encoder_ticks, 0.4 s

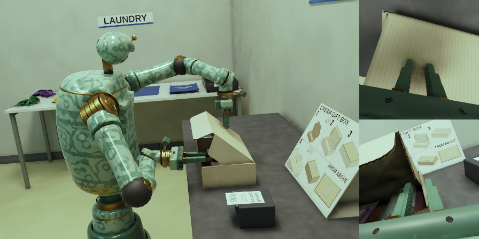R joints 38 44 -89 137 -18 -117 132, 411 -165 129, 100 -8 -2, -8 -99 -9, 24. L joints 112 17 -108 78 137 -96 86, 539 80 173, -1 0 -100, 1 -100 0, 24. Torso joints 334. Base. Camera 347 -1405 638, -1 96 -27, 100 -1 -8
2483,2549,1039,3604,1846,716,3549,24,3323,2239,815,2934,3603,959,3032,24,334,0,0,2048

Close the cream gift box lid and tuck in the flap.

2560,2697,1002,3651,1865,834,3508,21,3323,2240,815,2935,3603,960,3032,24,334,0,0,2048
